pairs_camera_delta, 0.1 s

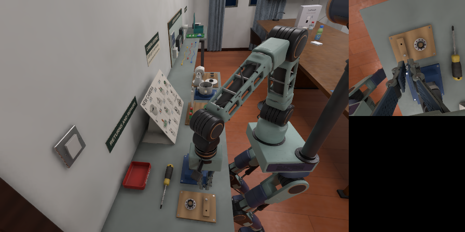R 107 241 630, 8 78 62, -98 -4 18, 8. Base. Camera 731, -7 -79 -61

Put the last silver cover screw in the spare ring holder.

position x=+7 y=+49 z=+6 rotation rx=-0.5 ry=-0.1 rz=+0.2 grip=-8 | base forward=+0 left=+0 turn_left=+0.0
